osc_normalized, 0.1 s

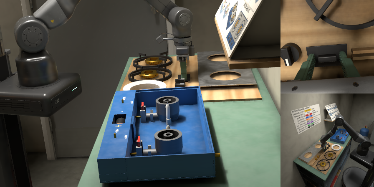R 536 287 849, 0 0 -100, -26 97 0, 48. Base. Camera 1037 -1394 1416, -36 87 -34, 93 35 -8

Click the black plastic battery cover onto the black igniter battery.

[-0.002, -0.001, -0.002, 0.006, 0.001, 0.000, 0.85, 0.000, 0.000, 0.000]
